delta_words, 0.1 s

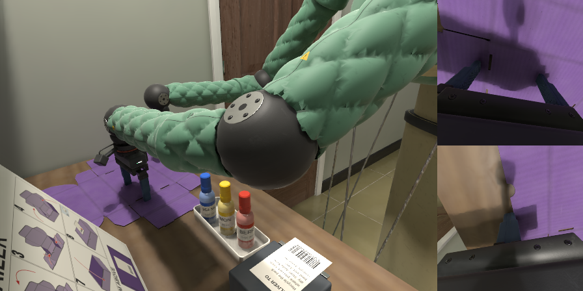R -213 430 887, 0 100 0, -74 1 -67, 0. L -266 436 678, 0 100 0, -67 0 74, 109. Base. Camera 451, -3 42 91, 100 6 0

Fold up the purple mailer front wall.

R left 6 up 22 near 6 tipaway 0 open 1 L right 1 down 8 tipaway 0 open 1 B500500500
